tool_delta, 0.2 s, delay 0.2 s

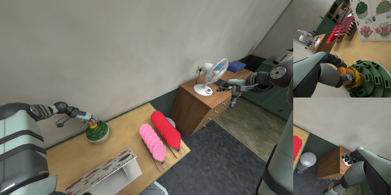R 347 304 308, 0 100 0, 3 0 100, 81, tips 13 -10 103, 18 89 104, 3 90 105, -11 90 102. L -388 609 354, 1 100 -1, -99 1 -16, 23, tips 18 -25 104, 19 -57 104, 4 -62 105, -9 -35 49. Base. Camera 825, 0 71 71, 100 0 0

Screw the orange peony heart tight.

R499500500500500500500 L499497500500500502485t492480493i500501500m500507498r500499498 B500500500
